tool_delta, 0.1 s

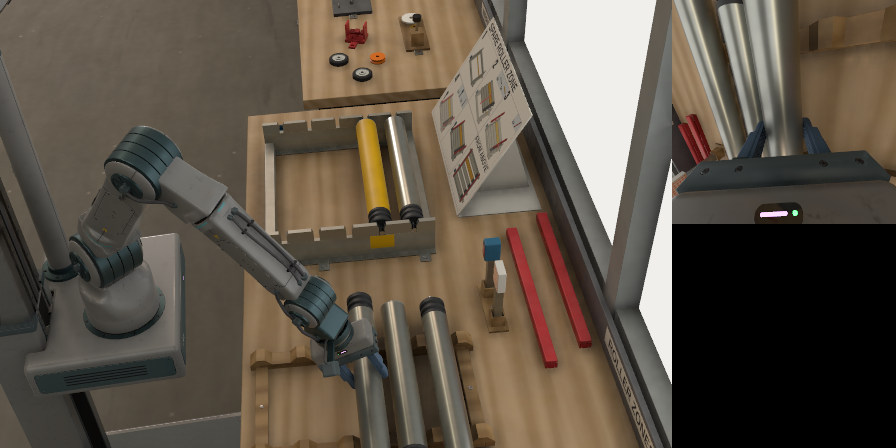R -31 1295 1060, 39 92 3, -92 39 -6, 50. Base. Camera 1367, -4 66 75, 100 7 0

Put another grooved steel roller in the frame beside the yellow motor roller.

R485483458500500493490 B500500500
